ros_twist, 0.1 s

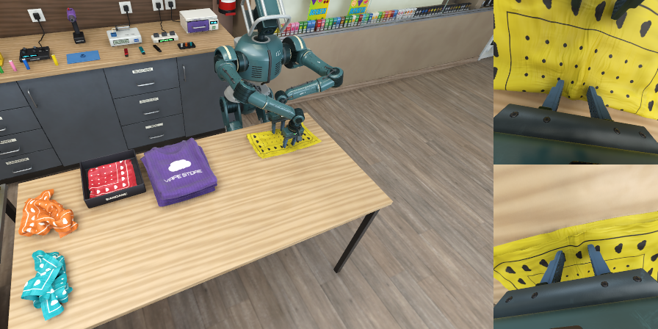R 445 1 15, -10 -1 -99, -1 -100 1, 45. L 318 3 15, 11 -1 -99, -1 -100 1, 44. Base. Camera 1424 -791 1102, -61 34 -72, 43 90 6

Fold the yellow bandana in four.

right_twist: {linear: {x: 0.000, y: 0.000, z: 0.000}, angular: {x: 0.00, y: 0.00, z: 0.00}}
right_gripper: {position: 0.045}
left_twist: {linear: {x: 0.000, y: 0.000, z: 0.000}, angular: {x: 0.00, y: 0.00, z: 0.00}}
left_gripper: {position: 0.044}
cmd_vel: {linear: {x: 0.000, y: 0.000}, angular: {z: 0.00}}
